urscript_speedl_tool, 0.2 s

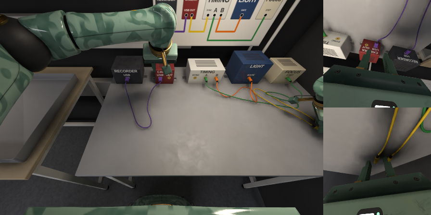R 652 437 244, 48 84 -25, 46 0 89, 35. L -6 299 438, -1 90 43, -100 -1 -1, 36. Base. Head 0 52. Camera 462, 0 79 61, 100 0 0

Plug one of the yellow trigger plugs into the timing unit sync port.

speedl(in_tool([0.013, 0.001, 0.016, -0.02, -0.02, -0.01]), a=5) # right
rq_move(174) # right
speedl(in_tool([0.000, 0.000, 0.000, 0.00, 0.00, 0.00]), a=5) # left
rq_move(172) # left
set_base([0.000, 0.000, 0.00])
set_head([0.00, 0.00])
